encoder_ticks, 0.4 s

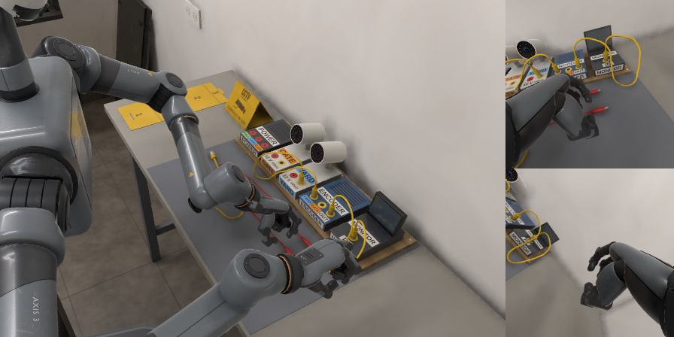R joints -13 79 -12 125 -6 -26 60, 561 -321 203, 59 -13 -80, 77 39 51, 13, tips 17 26 108, 26 66 109, 6 44 75, -13 40 67. L joints 53 30 -83 105 15 -77 129, 528 -77 44, 11 -39 -92, -91 -42 7, 13, tips 17 -26 108, 26 -66 109, 6 -44 75, -13 -40 67. Torso joints 727. Base. Camera 251 -788 927, 21 73 -65, 97 -26 1
1903,2947,1908,3474,1979,1753,2730,13,17,26,108,26,66,109,6,44,75,-13,40,67,2649,2389,1106,3237,2219,1176,3518,13,17,-26,108,26,-66,109,6,-44,75,-13,-40,67,727,0,0,2048

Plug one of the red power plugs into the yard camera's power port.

1863,2967,1957,3472,2007,1758,2743,13,17,26,108,26,67,109,6,44,75,-13,40,67,2644,2378,1103,3223,2212,1185,3523,13,18,-26,108,26,-67,109,6,-44,74,-13,-40,67,727,0,0,2048
